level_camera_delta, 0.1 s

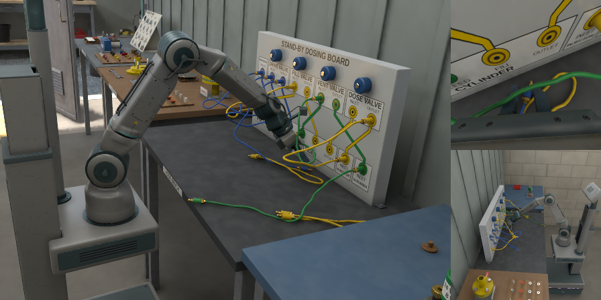R 288 556 1345, 62 78 6, 9 1 -100, 25. Base. Camera 604, 2 37 93, 100 -4 0

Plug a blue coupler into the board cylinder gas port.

R507522497500500500499 B500500500
